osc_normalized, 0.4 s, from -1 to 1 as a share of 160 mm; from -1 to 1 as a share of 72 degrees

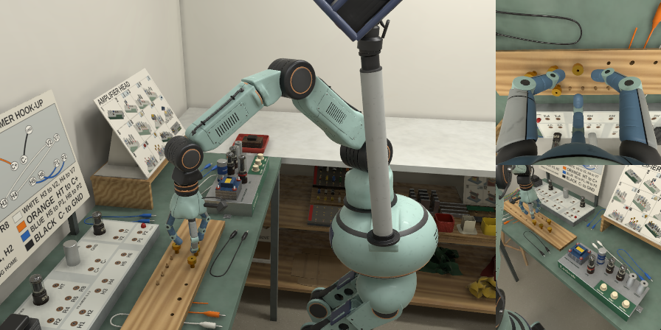R 371 428 962, 0 0 -100, 41 91 0, 46, tips 0 -32 147, 27 16 146, -27 15 146. Base. Camera -87 1375 1668, 27 -86 -42, -96 -29 -1

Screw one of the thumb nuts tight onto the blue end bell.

[0.002, 0.001, -0.171, 0.000, 0.000, 0.000, 0.34, 0.000, 0.000, 0.000, 0.000, 0.000, 0.000, 0.000, 0.000, 0.000, 0.000, 0.000, 0.000]
